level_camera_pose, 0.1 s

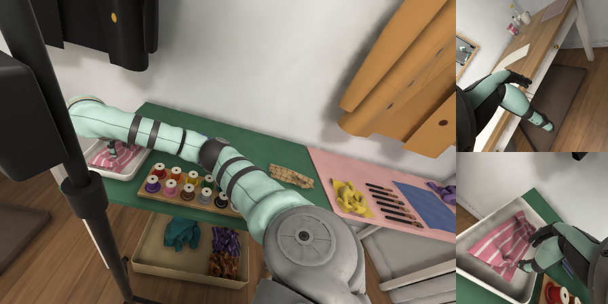R -232 437 432, -1 100 -1, 15 1 99, 41, tips 13 12 104, 18 66 105, 4 66 105. L -540 331 32, 0 100 0, 89 0 -45, 81, tips 13 10 103, 18 -89 104, 3 -89 105. Base. Head -55 30. Camera 499, 17 63 76, 97 -26 0
R442609358499600499515501599041t500500500i500500500m500500500 L365583258500600500589500455081t500500500i500500500m500500500 B500500500 E500500

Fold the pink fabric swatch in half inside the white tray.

R444607360496600500513501599041
